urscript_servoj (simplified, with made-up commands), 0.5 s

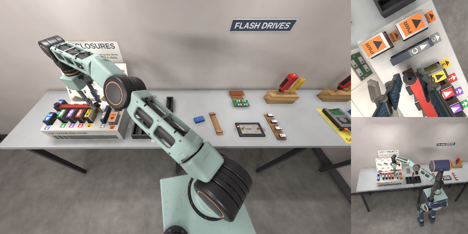R joints -37 69 36 24 -33 92 -18, 529 481 195, -1 0 -100, -93 36 1, 36. Torso joints 357. Base. Head -9 53. Camera -7 124 686, 60 -9 -79, -15 -99 0
servoj([-0.6446, 1.2007, 0.6215, 0.4118, -0.5691, 1.6017, -0.3226])
rq_move(189)
set_torso([0.357])
set_base([0.000, 0.000, 0.0000])
set_head([-0.1539, 0.9184])

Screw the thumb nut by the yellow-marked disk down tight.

servoj([-0.6241, 1.2271, 0.7782, 0.4040, -0.7182, 1.6221, -1.4871])
set_torso([0.359])
